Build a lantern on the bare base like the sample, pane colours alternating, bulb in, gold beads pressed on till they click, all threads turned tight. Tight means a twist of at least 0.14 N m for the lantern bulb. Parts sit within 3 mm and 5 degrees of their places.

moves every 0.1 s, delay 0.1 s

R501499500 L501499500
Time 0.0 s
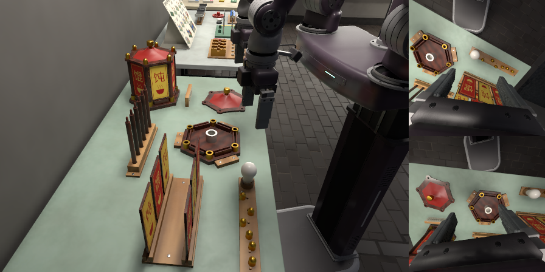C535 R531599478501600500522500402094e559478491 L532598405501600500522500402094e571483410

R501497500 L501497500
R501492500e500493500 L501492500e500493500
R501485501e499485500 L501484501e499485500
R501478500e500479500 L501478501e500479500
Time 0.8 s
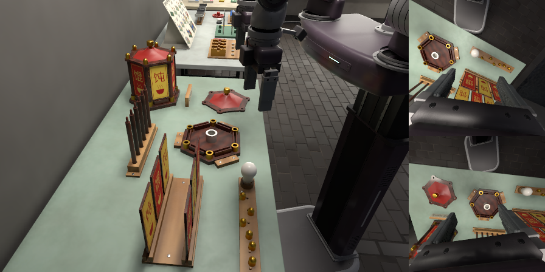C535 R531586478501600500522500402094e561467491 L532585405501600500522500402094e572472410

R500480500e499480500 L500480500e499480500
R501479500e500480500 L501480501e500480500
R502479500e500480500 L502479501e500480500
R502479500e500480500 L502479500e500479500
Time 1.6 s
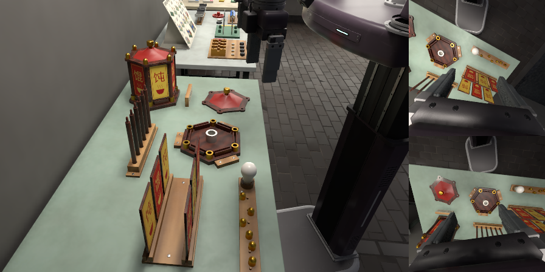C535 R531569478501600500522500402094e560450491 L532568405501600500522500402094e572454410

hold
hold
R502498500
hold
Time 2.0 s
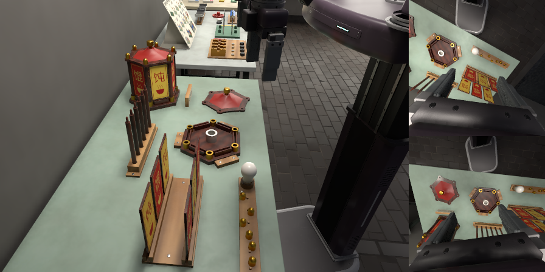C535 R531569478501600500522500402094e559448491 L532568405501600500522500402094e571453410

B501501500
B506508500
B515519499
B524530499
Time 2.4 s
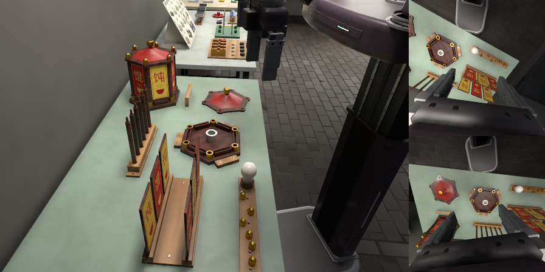C535 R531568477501600500522500402094e558448489 L531567404500600499522499402094e570453408

B531538499
B535544499
B537546498
B535543498
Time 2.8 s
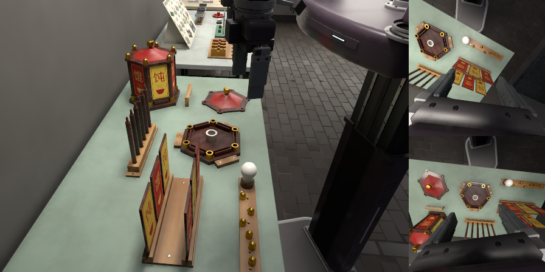C535 R520569456501600500521500402094e550448471 L521568382501600500522500402094e561453390

B531538499
B525531499
B516520499
B507509500
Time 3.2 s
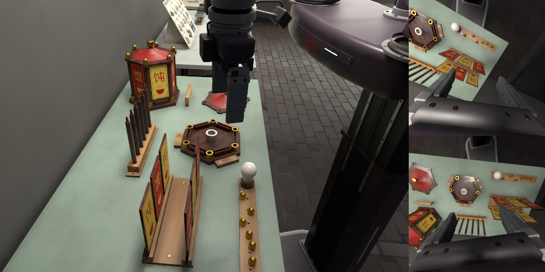C535 R511569438501600501521500402094e540448452 L511568365501600500521500402094e552453371

hold
hold
hold
hold
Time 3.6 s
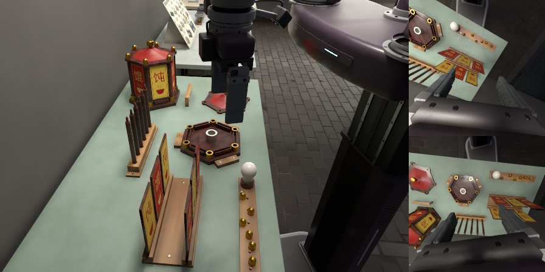C535 R512568438501600500521500402094e539448450 L512567365500600500521500402094e551452369

L498501497
hold
hold
hold
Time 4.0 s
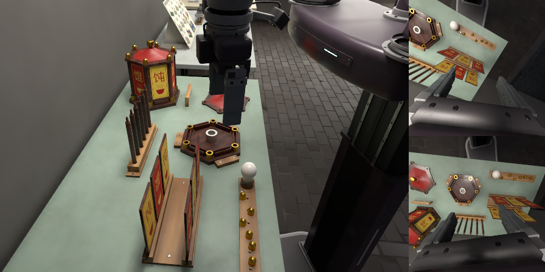C535 R511569437501600500521500402094e539448450 L511568364501600500521500402094e550453369

hold
R497501508500499500500 L504504508500494500500
R490504516500498500492 L507512516500486500494
R482507527500498500500 L510520527500476500500
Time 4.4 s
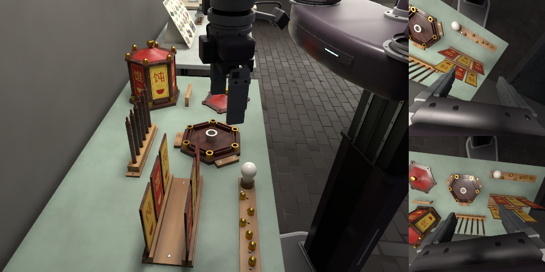C535 R510569440501600500522500402094e538449450 L512569366501600500528500404092e550453369

R477509537500497501487 L514526536500468500496
R474510543500496501500 L517530540500465501500
R473510544501496501494 L519533541500464501496
R473511544501496501500 L519535539501465500500
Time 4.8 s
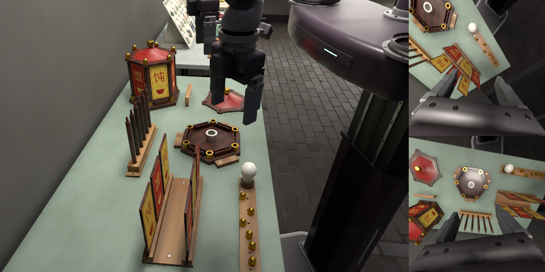C535 R499573455501600499527499404075e530452458 L517582382500600499569499427080e545458377

R473511543501495501494 L517537536501467500497
R473510543501495501500 L517539532501470501500
R473510543502496501494 L516541530501473501497
R474510543502496501500e489510513 L516543527501476501500e484538533
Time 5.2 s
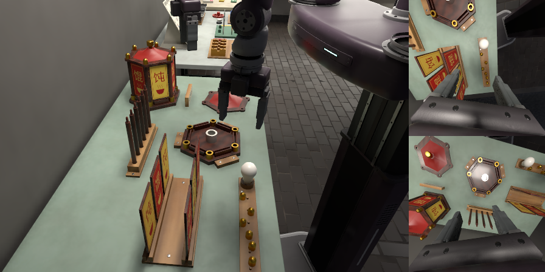C535 R486578473501600499533499406063e521459468 L524598397500600499594499467074e538470391

R473510543501496501495e483520525 L515545523501479501500e486541532
R472511543500496501500e488512515 L513546518500482501500e492545527
R473511542501496501494e484523525 L512547514501486501500
R474510541501496500500 L512548509501490501500
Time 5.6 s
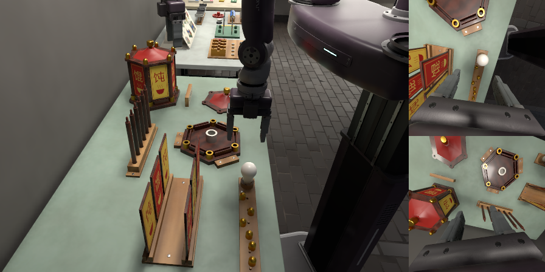C535 R474584492500600499539499408052e513467479 L529618406500600499600500497074e532488405

R475508539501496501500 L511549505501493500497
R481507530501497501500 L509549502501497500497
R487504520501498501500 L508547499
R494501509 L507537498
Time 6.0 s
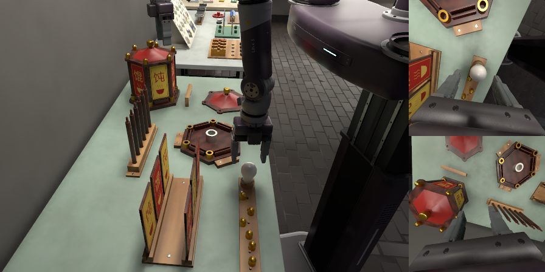C535 R464588506500600499543499410052e508477489 L533640409501600499600499506071e530510411

R499499502501499501497 L505525499
R502498500501500500497 L503513499
R502498499500500500500
R501499499
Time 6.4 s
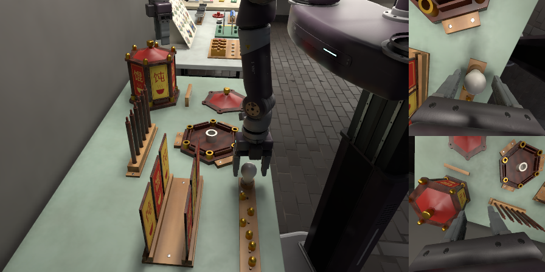C535 R463588508500600500544500410049e507479490 L535649409500600500600500505071e531522412

hold
hold
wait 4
R502498498 L502499499
hold
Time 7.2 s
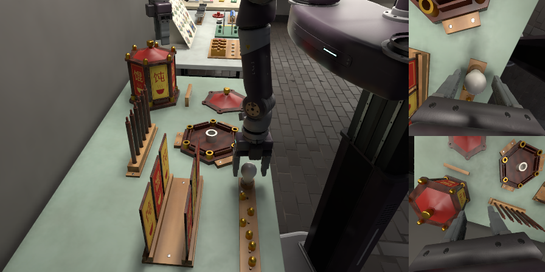C535 R463588508500600500544500410049e507479490 L534649409500600500600500505071e530522412

R502498499
R502498499 L501499499
hold
L501499499500500500493
L500498498
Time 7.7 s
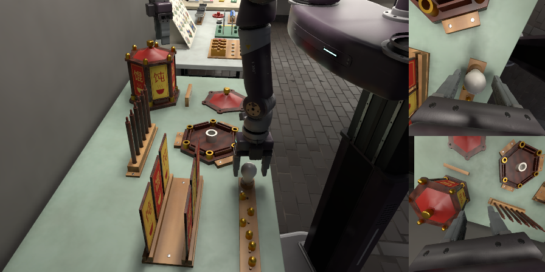C535 R463588508500600500544500410049e508479490 L535649409500600500600500505071e530522412

L498498497500500500490
L498498498
hold
L501499499
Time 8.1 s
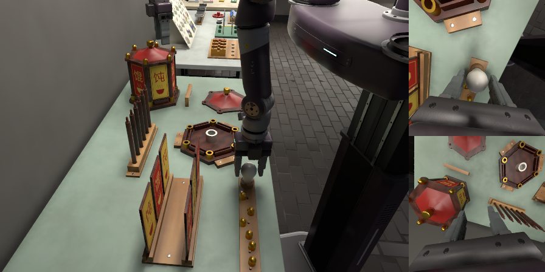C535 R463588508500600500544500410049e507479490 L534649408500600500600500505056e530522411

L501499499500500501485
hold
hold
L501493499
